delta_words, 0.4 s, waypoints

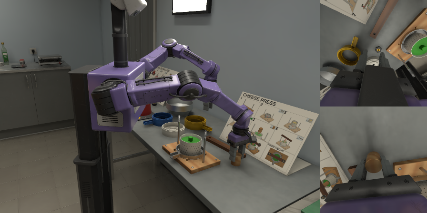R 362 578 979, -1 100 0, -87 -1 -49, 43. L 267 424 1243, 0 100 0, -59 0 -81, 36. Base. Camera 620, 0 32 95, 100 -1 0

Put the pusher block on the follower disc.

R left 50 up 70 away 20 close 10 L left 1 ccw 1 close 1 B500500500
